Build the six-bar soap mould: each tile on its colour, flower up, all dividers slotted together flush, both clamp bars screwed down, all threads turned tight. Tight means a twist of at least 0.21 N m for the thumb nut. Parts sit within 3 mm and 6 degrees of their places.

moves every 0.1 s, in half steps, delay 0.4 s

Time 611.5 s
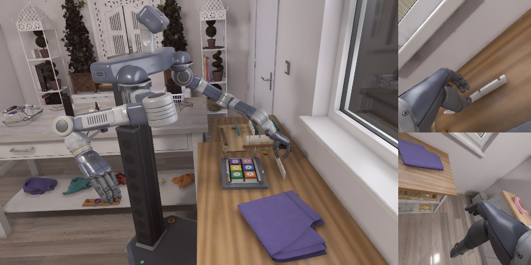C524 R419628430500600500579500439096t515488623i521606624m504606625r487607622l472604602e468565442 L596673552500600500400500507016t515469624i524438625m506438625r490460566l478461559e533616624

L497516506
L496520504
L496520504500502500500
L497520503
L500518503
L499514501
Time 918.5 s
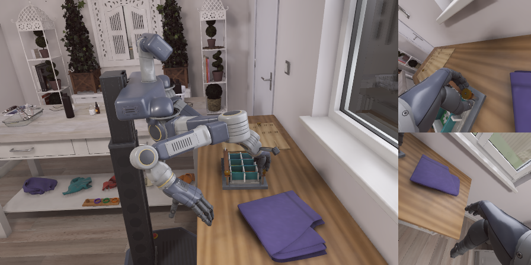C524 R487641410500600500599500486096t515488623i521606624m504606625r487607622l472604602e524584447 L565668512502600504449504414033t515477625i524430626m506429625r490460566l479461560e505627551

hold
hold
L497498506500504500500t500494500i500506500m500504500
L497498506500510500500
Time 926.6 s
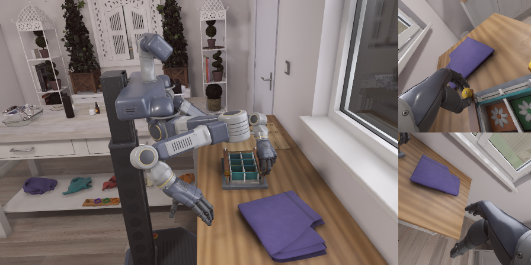C524 R487641410500600500599500486096t515488623i521606624m504606625r487607622l472604602e523584446 L565669513501600497494503600018t515470624i524436625m506438625r490459557l479460552e512638592

L494496503500512503500
hold
hold
hold
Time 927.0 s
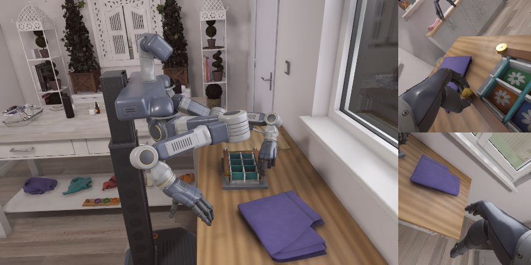C524 R487641410500600500599500486096t515488623i521606624m504606625r487607622l472604602e523584446 L565669512499600496545504589018t515470624i524436625m507438625r490458556l478458551e518625579

L491496502501488501500t502486496i498509498m499507498
L490496504504474502500t501496499i500502499m500502499
L490496504501452501500t501501500i500499500m500499500
L491498502501432501500t502502500i500497500m501498500e478562566
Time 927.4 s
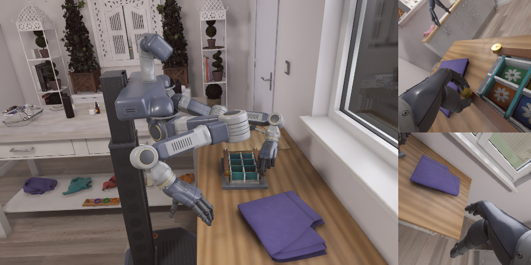C524 R487641410500600500599500486096t515488623i521606624m504606625r487607622l472604602e523584446 L565669512498600495550505586018t515470624i524436625m507438625r490457556l478458551e518623577

L493496504501418501500t502503500i500496500m500497500e471560564
L494498503500408500500t501504500i500495500m500497500e466558552
L497498500500400500500t500504500m500497499r500501502l500501501
L499498499500398500500m500498499r500502506l501502505
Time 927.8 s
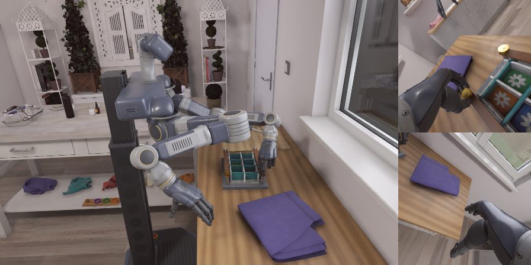C524 R487641410500600500599500486096t515488623i521606624m504606625r487607622l472604602e523584446 L565669513499600497532504595021t513472624i524436625m506436625r490457556l478458551e517630584

L497498500499400499500r500502504l500502504
L496498498499398499500r500502507l501502504
L496498498500396500500r500501505l501502503
L499498499501394499500l501501503
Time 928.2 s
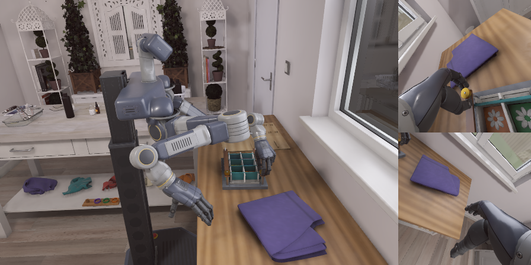C524 R487641411500600500599500486096t515488623i521606624m504606625r487607622l472604602e523584447 L564668513501600498465503594030t515476624i524430625m507431625r490457556l478459551e510642596

L500498500501394499500r500500502
L499498501501394499500e511466409
L499498501503394500500r500500501l500499501
L499498501503396500500
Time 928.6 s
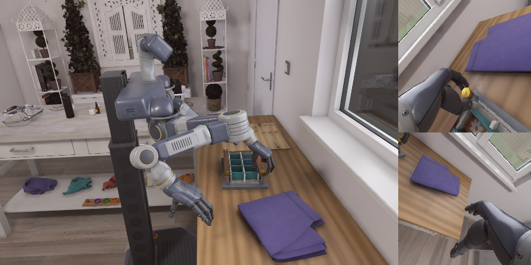C524 R487641410500600500599500486096t515488623i521606624m504606625r487607622l472604602e523584447 L564668513503600499410504543032t514477624i524430625m507429625r490460564l479462556e506647590

L494498500503402500500l500499501
L494498500500420500500
L496498501500440500500
L497498503500450500500
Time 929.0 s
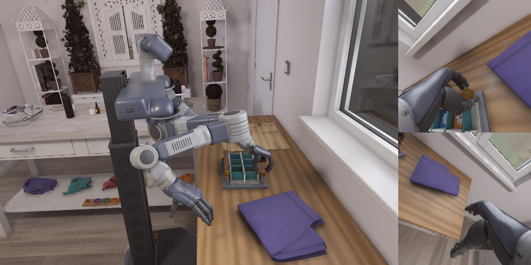C524 R487641410500600500599500486096t515488623i521606624m504606625r487607622l472604602e523584447 L565668513504600502410504456032t514477624i524430625m507429625r490460566l479461559e507639566

L497498503500454500500
L496498501500468500500
L496498501501486499500
hold
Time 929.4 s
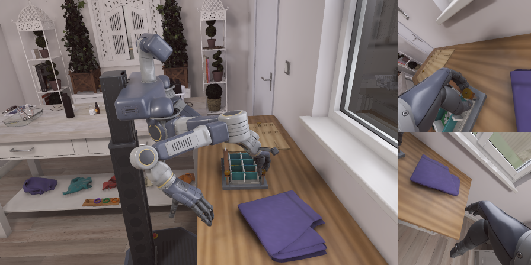C524 R487641410500600500599500486096t515488623i521606624m504606625r487607622l472604602e523584447 L564668513502600504444505417032t514477624i524430625m507429625r490460566l479461559e506630553

hold
L497500506499504501500t501498500i500501500m500501500
L498500504497510500500t501495500i500505500m500509500
L500502503499522499500
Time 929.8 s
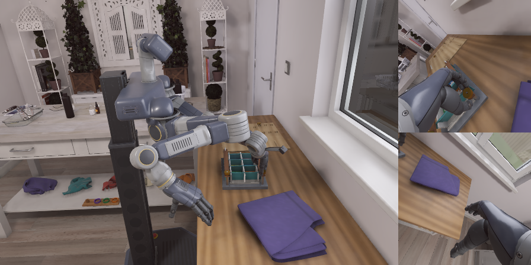C524 R487641410500600500599500486096t515488623i521606624m504606625r487607622l472604602e523584447 L564668512501600505466505406032t514477624i524430625m507429625r490460566l479461559e504619544

L501502504500534500500t500495500i500505500m500504500
L498500504500550500500t500501500i500505500e513554559
L498498504499568499500t501489498i499504499m499504499r500500499l500500499
L497500503500584500500t502477493i498509497m499511496r500500497l500500497
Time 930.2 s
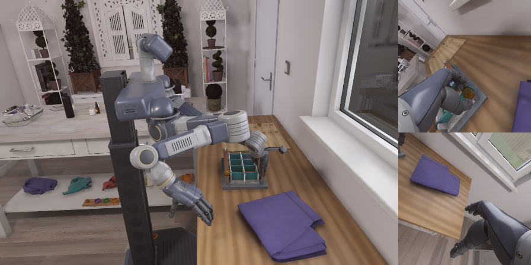C524 R487641410500600500599500486096t515488623i521606624m504606625r487607622l472604602e523584447 L564668512501600504463504407029t515475624i524431625m507431625r490460566l479461559e504622546

L497498503500596500500t503466486i497513495m499516493l501500497
L497498503499602501500t502467486i498514495r500500497e499548600
L498498504499606501500t500467486i498515495m499516493r500500497l501499498
L498498504499608499500t499469487l501499498
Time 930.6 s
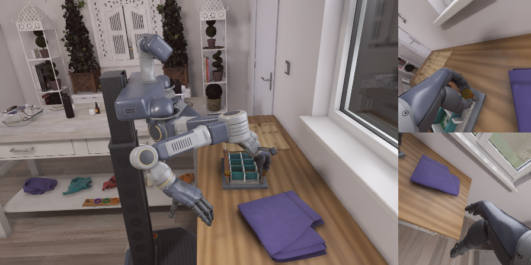C524 R487641410500600500599500486096t515488623i521606624m504606625r487607622l472604602e523584447 L565669513503600503425504434021t516473625i524437625m506437625r490460566l478461559e507638564

L500498503499606499500t498471488r500500497l500500498e495518580
L500498503499604499500t498474490i497514495m501513495r500500497l500500498
L500498503497604500500t498478492i498513496m502511496l500500498
L500498503499600501500t498480493i498512496r500499497l500499498
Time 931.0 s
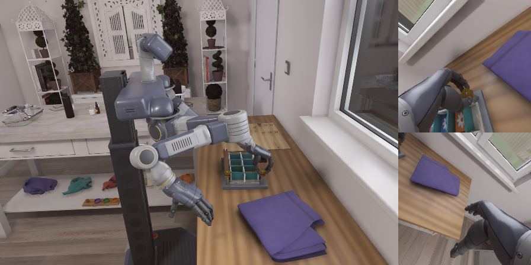C524 R487641410500600500599500486096t515488623i521606624m504606625r487607622l472604602e523584447 L564669513503600501400503496018t518470624i524437625m505437625r490460562l479461556e507645580

L499498501499598501500t498481493i498511496m501511495l500499498
L499498501499600501500t498483494i498510497m500510496
L499500501499600501500t499484495i498509497r499499499l500499499
L499498501499592501500t500482494i498510497m500512495
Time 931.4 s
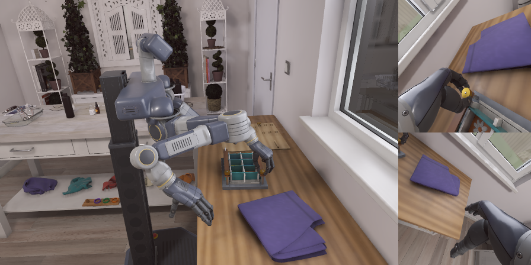C524 R487641410500600500599500486096t515488623i521606624m504606625r487607622l472604602e523584447 L564669513503600497428504569018t516469624i524436625m505437625r490460559l479460553e506647595

L499498501499578501500t501480493i497511496m500513494r500498499
L499498501499568501500t501478492m500514494
L496498501500558500500i497512496
L496498501499534499500
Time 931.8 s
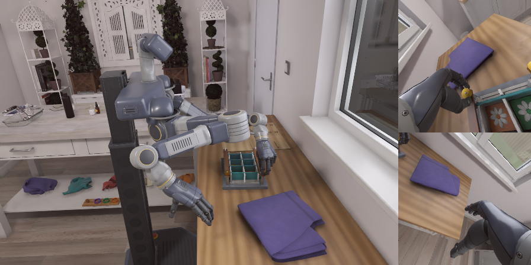C524 R487641410500600500599500486096t515488623i521606624m504606625r487607622l472604602e523584446 L565669513501600496495504600018t514470624i525437625m506436626r490459557l478459551e513638593

Lt500480494i498510497m500513495
Lt500477492i498512496m500513494
Lt501474491i498513496m500515494
L497498503500498500500t500482494i498509497m500510495
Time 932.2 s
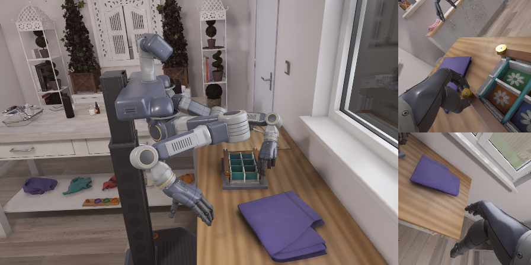C524 R487641410500600500599500486096t515488623i521606624m504606625r487607622l472604602e523584447 L565669513498600496546504589018t515470624i524437625m506437625r490457556l478458551e518624579

L496498501500488500500t500495499i499502500m500503499
L496496501500472500500t500501500i500499500m500499500
L497498503500450500500t501502500i500497500m500498500e487548557
L497498503500434500500t502503500i500496500m500497500
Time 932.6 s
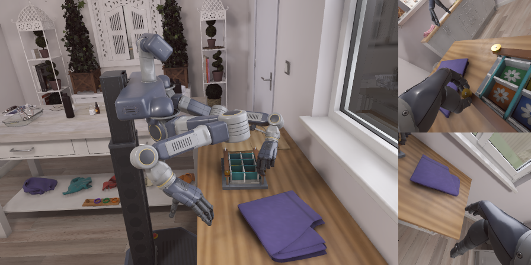C524 R487641410500600500599500486096t515488623i521606624m504606625r487607622l472604602e523584447 L565669513498600496550505587018t515470624i524437625m506437625r490457556l478458551e519622577

L497498503500424500500t502504500i499496500m500495500
L496498501499414501500t501504500i500496500m500495500r500502503l500501501
L496498501499406501500r500502506l500502505
L497498500500404500500m500499500r500501504l500502504
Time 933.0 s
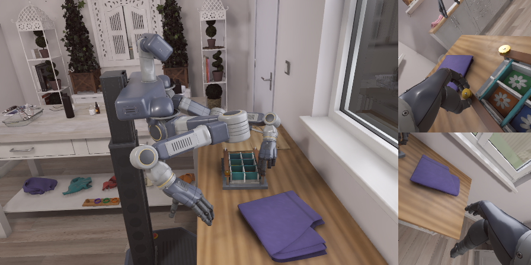C524 R487641410500600500599500486096t515488623i521606624m504606625r487607622l472604602e523584446 L565669513499600496524504597023t514473624i524434625m506434626r490457556l478458551e516633589

L496498498500404500500r500501503
L497498500500402500500r500500502l501501503
L497498500500400500500l501501503
L499498499501398499500r500500502e507494442
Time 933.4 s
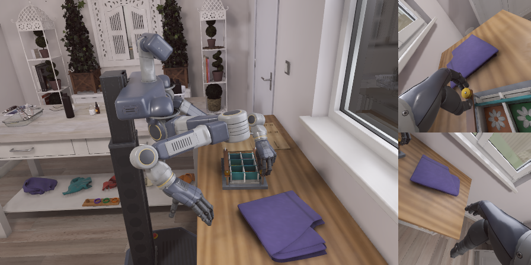C524 R487641410500600500599500486096t515488623i521606624m504606625r487607622l472604602e523584446 L564669513501600496467504594031t515476624i524430625m506430626r491459559l478460553e510642596

L500498500501396499500r500500502l500500502
L500498503503394500500
L499498501501394501500r499500502
L497498500503396500500
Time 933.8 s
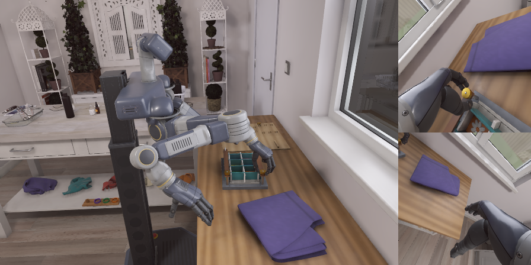C524 R487641410500600500599500486096t515488623i521606624m504606625r487607622l472604602e523584447 L564669513503600497412504547032t515477624i524430625m506430626r491459562l479461557e506647592

L496498501503398500500l500500501e498438394
L496496501501414501500r500500501
L496496501500436500500
L497498503500448500500
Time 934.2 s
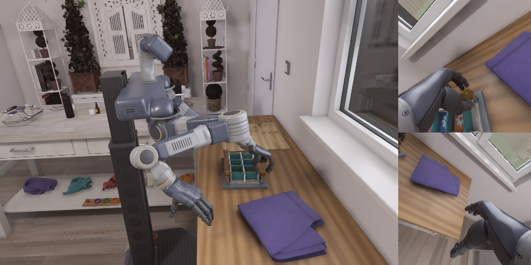C524 R487641410500600500599500486096t515488623i521606624m504606625r487607622l472604602e523584447 L565669513504600500405504470032t515477624i524430625m506430626r490459565l479461559e508642574

L497498503500452500500
L496498501500462500500
L496500501500480500500
hold
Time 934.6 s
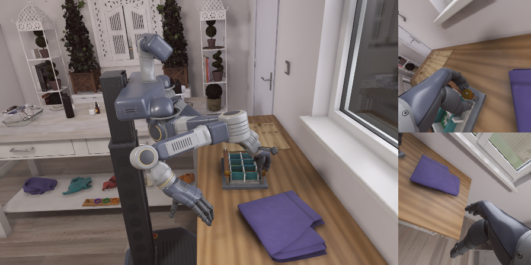C524 R487641410500600500599500486096t515488623i521606624m504606625r487607622l472604602e523584447 L565668512502600503442504419032t515477624i524430625m506430626r490460566l478461560e507630555

hold
L497498506
hold
L497498503500502500500t500495500i500505500m500506500
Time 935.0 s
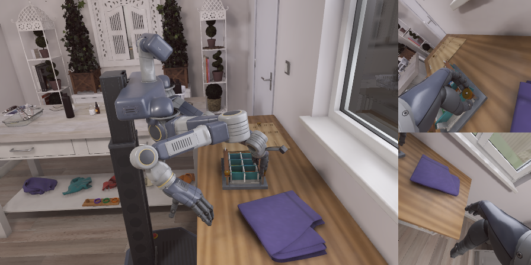C524 R487641410500600500599500486096t515488623i521606624m504606625r487607622l472604602e523584447 L564668512501600504466504406032t515477624i524430625m506430626r490460566l478461560e504619545

L497498503500506500500
L498498504501514499500i499505500m500506500
L498498504501526499500t500496500i499505500m500504500
L498500504500540500500t501495499i499502500m500503499
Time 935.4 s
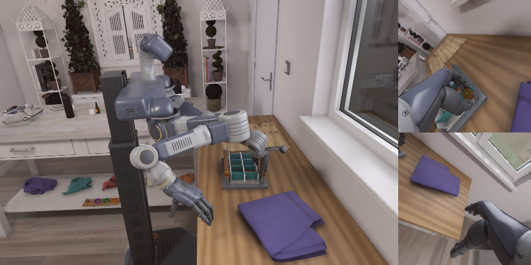C524 R487641410500600500599500486096t515488623i521606624m504606625r487607622l472604602e523584447 L564668513501600504466504406032t515477624i524430625m506430626r490460566l478461560e504620545

L498500504500556500500t502482494i499508497m500508496r500500498l501499498
L497500503500574500500t503470488i498514495m500513493r500500497e512560578
L497500503500590500500t502468487i498514495m500513494l501499497
L498498504500600500500t502467486i498516494m499515493r500500497l501500497
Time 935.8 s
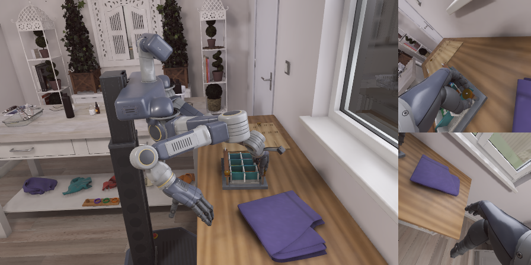C524 R487641410500600500599500486096t515488623i521606624m504606625r487607622l472604602e523584447 L565668513502600504452505413022t515473625i524436626m506437626r490460566l478461560e506628552

L500498503499608501500r500500497e502544603
L500498503499612501500t501469487l500500498
L498498504500614500500t501471488i497515495m500513494r500500497l500500498
L499498501500612500500t500474490i497514495m501512495l500500498e498508578
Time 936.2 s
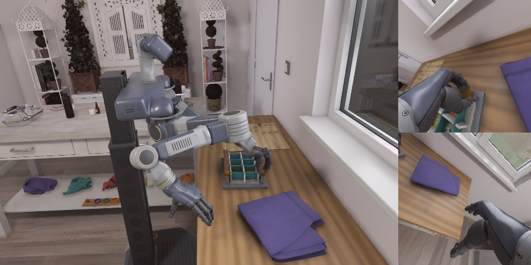C524 R487641410500600500599500486096t515488623i521606624m504606625r487607622l472604602e523584447 L564669513504600503411505455018t517470624i524436625m506438624r490459563l479460557e508641572

L499498501499604501500t500476491i497514496m501511496r500499497l500499498
L497498503499600501500t499477492i498513496l500499498
L497498503499598501500t500478492m500511495r500499498l500499498
L499500501499598501500t499480493i497513496r500499498
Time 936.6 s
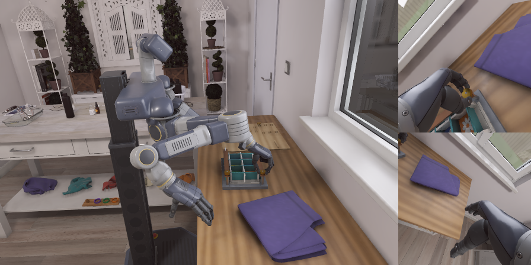C524 R487641410500600500599500486096t515488623i521606624m504606625r487607622l472604602e523584447 L564669513504600500404503527017t517470624i525436625m505439624r490460560l479460555e507647588

L499498501499584501500t500482494i497511496m500510495l500499499
L497496503496548501500m500510496r500499499
Lr499499499
Lt501479493i498512497m500511496
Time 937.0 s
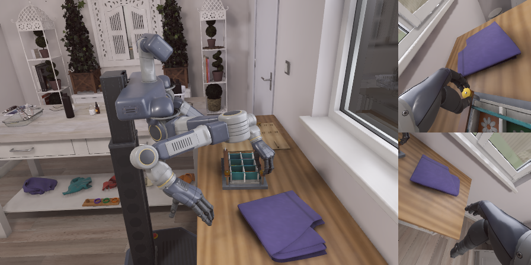C524 R487641410500600500599500486096t515488623i521606624m504606625r487607622l472604602e523584447 L565669513502600498450503587018t515469624i525436625m506437625r490459558l478459552e509643597

L497496503501500501500t502477492i498513496m500512495
Lr500499500
hold
L496498501500504500500t501479493
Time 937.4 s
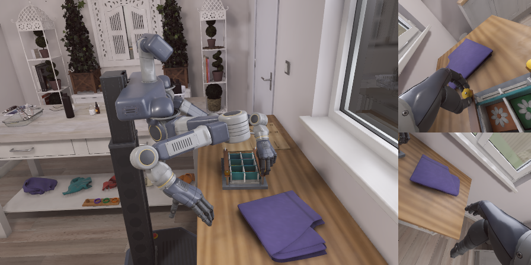C524 R487641410500600500599500486096t515488623i521606624m504606625r487607622l472604602e523584446 L565669513501600496488505599018t515470624i524436625m506437625r490458556l478458551e512639595

L497498500500522503500
L497498500500542503500
L497500500501556501500
L499500501501562501500t502480493i498511496m500511495
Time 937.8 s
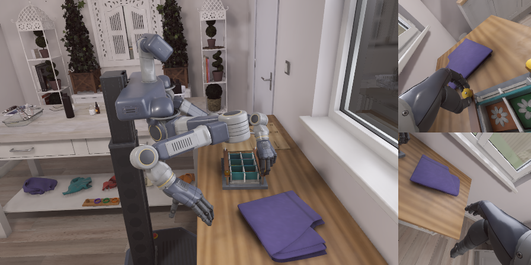C524 R487641410500600500599500486096t515488623i521606624m504606625r487607622l472604602e523584446 L565669513501600496488504599018t515470624i524436625m506437625r490457556l478458551e512639594

L497498503499560501500
L496498501500554500500
L496498501500540500500t502478492i497512496
L494498503t501476492
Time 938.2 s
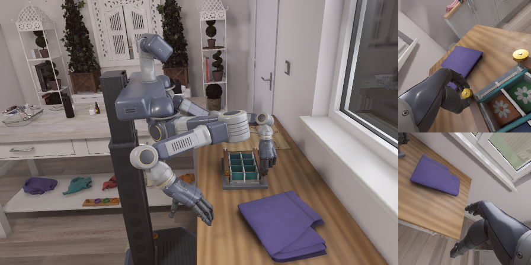C524 R487641410500600500599500486096t515488623i521606624m504606625r487607622l472604602e523584447 L565669513499600496517504599018t514470624i524437625m506437625r490457556l478458551e516633589

L494498503500504500500
hold
hold
L494498503500488500500t500487496i499507498m500506498
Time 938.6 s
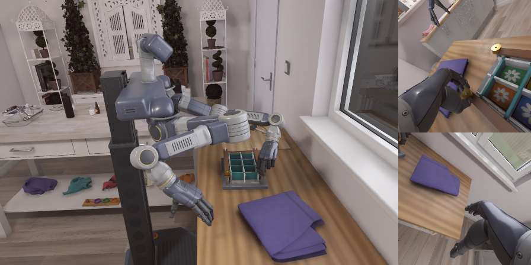C524 R487641410500600500599500486096t515488623i521606624m504606625r487607622l472604602e523584447 L565669512497600497554504584018t516471624i524437625m506438624r490457556l478458551e519619574

L493498504500474497500t500500499i500501500m500501500
L493498504500454497500t500501500i500498500m500499500e491556570
L496498504500438500500t501502500i500497500m500497500
L496498504499428501500t501503500i500496500m500496499
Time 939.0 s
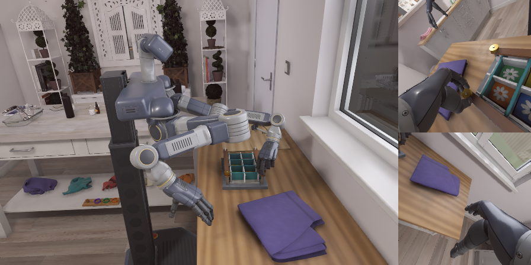C524 R487641410500600500599500486096t515488623i521606624m504606625r487607622l472604602e523584447 L565669512497600497554504584018t516471624i524437625m506438625r490457556l478458551e519619574

L497500503499414499500t501504500i500495500m500495500r500501502l500501501
L497498500499404499500m500496500r500500504l500500503e460566539
L496498498497402500500r500501505l500501503
L499498499497400500500r500503505l501502506
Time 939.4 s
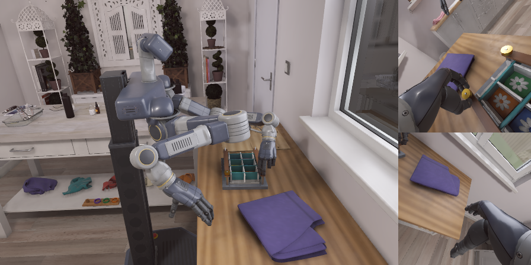C524 R487641410500600500599500486096t515488623i521606624m504606625r487607622l472604602e523584446 L564669513499600497519503598024t515473624i524434625m506434625r490457556l478458551e515633590

L497496500499400499500r500503504
L497498500500400500500r500502503l500500503
L499498499500398500500r500500502l501500502
L497498500500394500500r500500502
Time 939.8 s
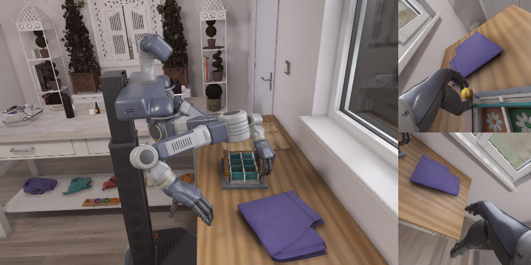C524 R487641411500600500599500486096t515488623i521606624m504606625r487607622l472604602e523584447 L564669513502600497458504591032t515477624i524430625m506430625r490457560l478459554e509644596

L499498501501394499500l501500501
L499498501501394499500r500500501l500500501
L499498501500394500500
L497498500501394501500
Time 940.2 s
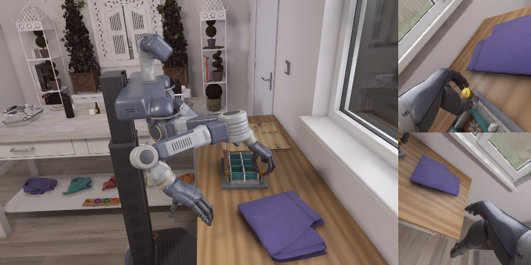C524 R487641410500600500599500486096t515488623i521606624m504606625r487607622l472604602e523584447 L564669513504600498407504537032t516477624i524430625m506430625r490460564l478460558e506648589

L497498500501408501500t499500500
L496498501501428499500
L497498503500438500500
L496498501500448500500
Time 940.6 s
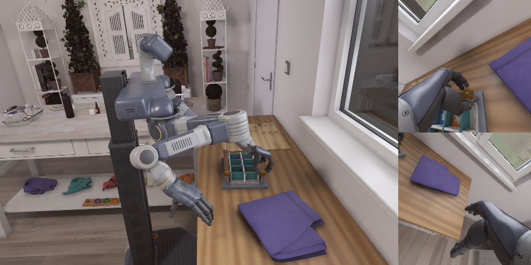C524 R487641410500600500599500486096t515488623i521606624m504606625r487607622l472604602e523584447 L565669513504600501414504449032t516477624i524430625m506430625r490460566l479461560e506638564

L496498501500470500500
hold
hold
L497500503500504500500t500499500i500501500m500501500
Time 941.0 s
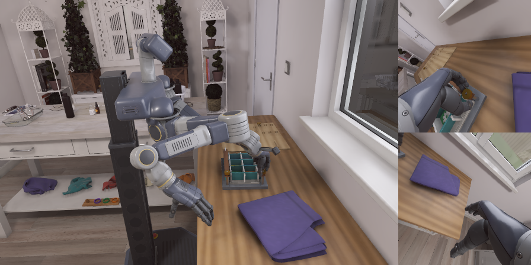C524 R487641410500600500599500486096t515488623i521606624m504606625r487607622l472604602e524584447 L565668513503600503449504414033t515477624i524430625m506430625r490460566l478461560e505629552

L497500503500510500500t500496500i500504500m500505500
L498500504500522500500
L498500504500534500500t500496500i500504500m500505500
L498500504500550500500t500497500i500505500m500505500e512546554
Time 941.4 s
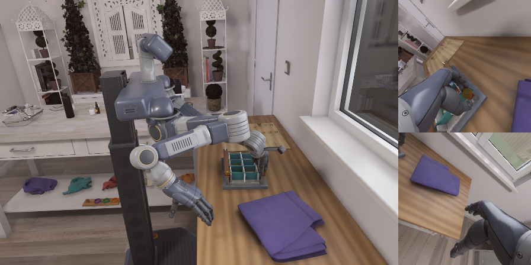C524 R487641410500600500599500486096t515488623i521606624m504606625r487607622l472604602e523584447 L564668512502600504461504408033t515477624i524430625m506430625r490460566l478461560e504623547

L500498503500568500500t500497500
L497498503500582500500t500494499i499502499m500502499
L496500504500590500500t501481494i498507497m500507496r500499498l500500498
L497500503500594500500t502469488i498513495m500512494r500500497l501500497
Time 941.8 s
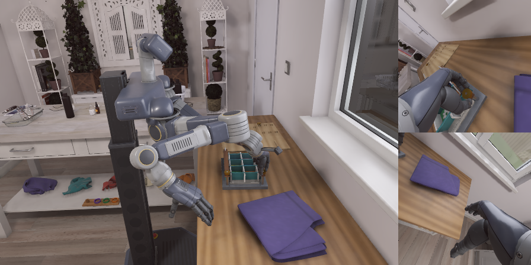C524 R487641410500600500599500486096t515488623i521606624m504606625r487607622l472604602e523584447 L564669513502600504447504415024t515473624i524434625m506434625r490460566l479461560e505630552

L499498501500596500500t503468486i498516494m499512494e499534588
L499496499500596500500t501468487i498518494m499512495r500500497l501499497
L499496499499590499500t499469487r500500497
L499496499499556499500t497470487i497519493l500500498
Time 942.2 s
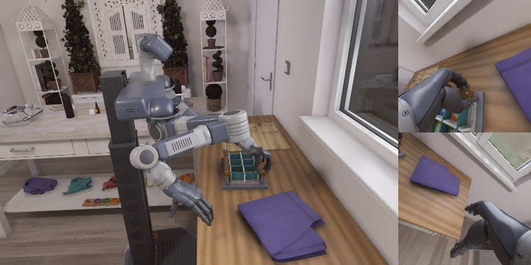C524 R487641410500600500599500486096t515488623i521606624m504606625r487607622l472604602e523584447 L564669513504600502409504460020t516472624i523436625m506438624r490460565l478461559e506642570

L499496499499520499500t494471488i497518494m501509496r500499497l500500498
L497496497t492474489m501508497l500500498
Lt491475490i498517494m501507497r500499497l500499498
L497496497499508501500t490478491i498515495m501506497l500499498
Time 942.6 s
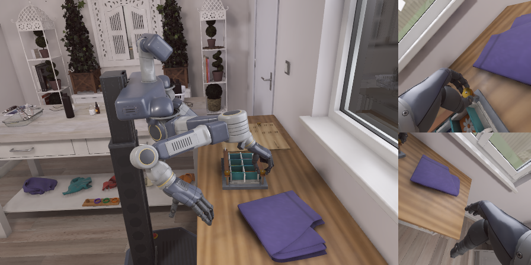C524 R487641411500600500599500486096t515488623i521606624m504606625r487607622l472604602e523584447 L564669513504600499404504529016t521469624i524435625m504441623r490460561l479460556e505648587

L497496494500540503500t490480493i498514496m502505498r500499498l500499498
L499496493500568500500t489482493i498513496
L498496491499550499500i498512496m502504498r500499499l500499499
L495496491497520500500t488482493m501502499r499499499e507490507
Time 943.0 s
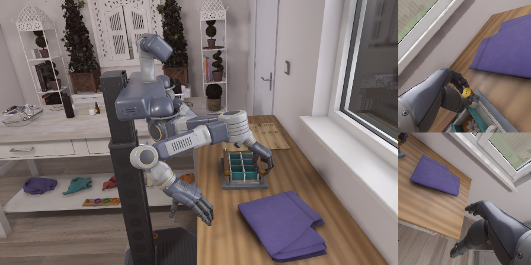C524 R487641410500600500599500486096t515488623i521606624m504606625r487607622l472604602e523584447 L564669513505600498407505537016t521469624i524435625m504441624r490459558l479460553e505649589

Lt497482494i497514496m501502499
Lt502482495m500503500r500499500
Lt511485496i498512497m500505498r500499500
L496498501500500500500t512487497
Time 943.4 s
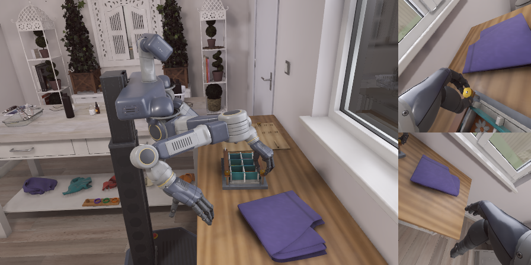C524 R487641411500600500599500486096t515488623i521606624m504606625r487607622l472604602e523584447 L565669513504600497424504565015t513469623i525435625m506442624r490458556l478459551e505648593

Lm500505498
Lt510486496
hold
Lt510485496i497513497m500504499
